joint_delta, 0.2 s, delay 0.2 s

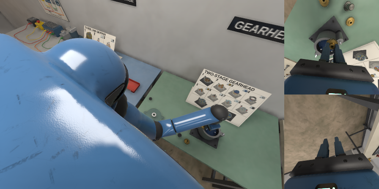R joints 60 12 93 0 -84 22, 333 -655 92, 18 -31 -93, 98 16 14, 22. L joints -27 19 94 0 -101 0, 533 -16 146, 19 -10 -98, 46 89 0, 17. Torso joints 819. Base. Head 52 57. Camera 74 55 852, 34 43 -84, 79 -61 0

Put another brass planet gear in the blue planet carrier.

R501499503501499499500 L485619291498474495491 B500500500
